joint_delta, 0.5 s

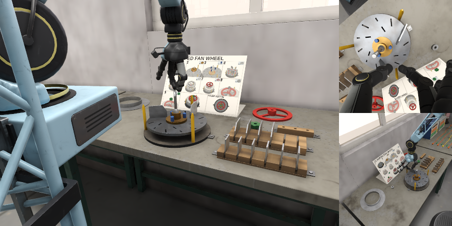R joints 24 30 15 117 -10 33 -46, 632 -113 183, 3 2 -100, 73 68 4, 14, tips 0 -19 175, 30 125 156, 0 18 178, -30 121 161. Torso joints 609. Base. Camera -235 -378 400, 88 31 -35, 31 -95 -6

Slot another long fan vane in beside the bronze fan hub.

R657539524489448491257500t500499500i500500501m500500499r500502498 B500500500
